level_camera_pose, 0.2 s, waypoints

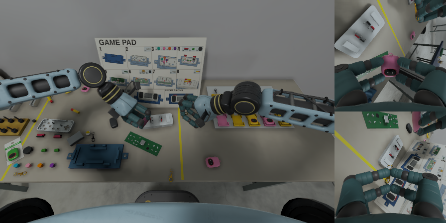R 58 446 290, -66 71 25, -54 -68 49, 0, tips 19 -7 108, 19 7 108, -19 6 109, -19 -6 109. L -75 440 239, 60 75 -29, 59 -66 -47, 22, tips 19 20 107, 19 -19 107, -19 -18 107, -19 18 107. Base. Head 0 56. Camera 1317, 0 83 56, 100 0 0
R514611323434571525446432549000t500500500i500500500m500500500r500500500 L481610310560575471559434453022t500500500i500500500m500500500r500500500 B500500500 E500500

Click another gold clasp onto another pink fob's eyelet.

R508612324434571525446432549000t500502499i500498499m500497498r500503498 L495610307564571470564430469007t500490493i500515490m500513492r500486491
